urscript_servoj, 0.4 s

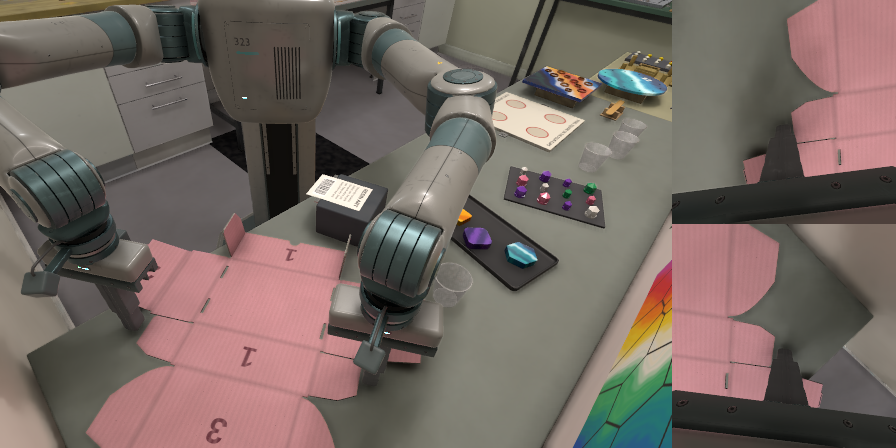R joints 102 31 -106 83 101 -81 66, 692 -194 18, 0 0 -100, -28 -96 0, 0. L joints 95 16 -98 48 -82 88 -164, 797 170 18, 0 0 -100, -28 -96 0, 0. Torso joints 558. Base. Camera 1047 75 550, -73 8 -68, 7 100 5
servoj([1.7754, 0.5332, -1.8477, 1.4494, 1.7638, -1.4214, 1.1574]) # right
rq_move(255) # right
servoj([1.6605, 0.2712, -1.7160, 0.8439, -1.4271, 1.5323, -2.8593]) # left
rq_move(255) # left
set_torso([0.558])
set_base([0.000, 0.000, 0.0000])

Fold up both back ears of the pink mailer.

servoj([1.7744, 0.4938, -1.8499, 1.4048, 1.7749, -1.4212, 1.1506]) # right
servoj([1.6608, 0.2430, -1.7131, 0.8242, -1.4267, 1.5368, -2.8499]) # left
set_base([0.000, 0.000, 0.0001])
